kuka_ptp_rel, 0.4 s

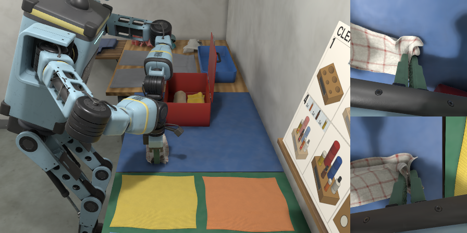R joints 95 62 -101 121 -111 69 -120, 384 -272 14, 1 6 -100, 6 -100 -6, 8. L joints 108 -3 -113 94 -98 64 -76, 367 -89 18, -1 -6 -100, -9 99 -6, 4. Torso joints 434. Base. Camera 460 -1313 769, -1 87 -48, 100 1 0

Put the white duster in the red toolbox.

R: PTP_REL {A1 0.85, A2 0.59, A3 0.61, A4 1.01, A5 0.94, A6 1.07, A7 -0.01}
R: GRIP(7.3)
L: PTP_REL {A1 0.81, A2 0.26, A3 0.67, A4 0.77, A5 0.60, A6 0.62, A7 0.17}
L: GRIP(0.5)
